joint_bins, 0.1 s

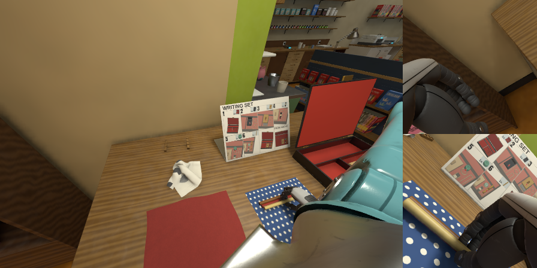R joints 5 97 -106 126 -70 -83 158, 143 -473 825, 32 -11 -94, 89 -30 34, 8, tips 15 35 124, 21 58 125, 4 58 125. L joints 44 94 -41 132 66 -55 41, 415 359 1005, 1 0 -100, -99 13 -1, 23, tips 15 -28 124, 21 -66 125, 4 -66 125. Torso joints 310. Base. Head -36 39. Camera 137 -50 1376, 63 -45 -63, -58 -81 0

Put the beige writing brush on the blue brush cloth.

128 128 128 128 128 128 128 25 128 127 128 128 130 128 128 129 128 128 128 128 128 128 128 128 61 128 128 128 128 128 128 128 128 128 128 128 128 128 128 128
